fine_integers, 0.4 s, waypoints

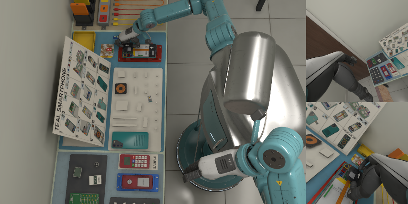R 372 -514 858, 5 12 -99, 96 -28 1, 27, tips 17 19 107, 16 76 108, 6 45 65. L 256 198 1483, 0 0 -100, -100 0 0, 96, tips 15 12 123, 21 -106 124, 4 -106 125. Base. Camera 387 268 2296, -4 -32 -95, -97 24 -4
37226,-51423,85826,-24526,-18453,-1683,2689,1652,1850,10669,1608,7598,10794,623,4481,6465,25604,19826,148329,22196,-22193,11,9600,1521,1198,12310,2117,-10568,12423,409,-10622,12529,0,0,0

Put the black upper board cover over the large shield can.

37315,-51395,85288,-24617,-18346,-1673,1190,1658,2167,10586,1645,7209,10697,624,4482,6454,25570,19838,148319,22196,-22195,12,9600,1521,1198,12310,2117,-10568,12423,409,-10622,12529,-1,0,-1
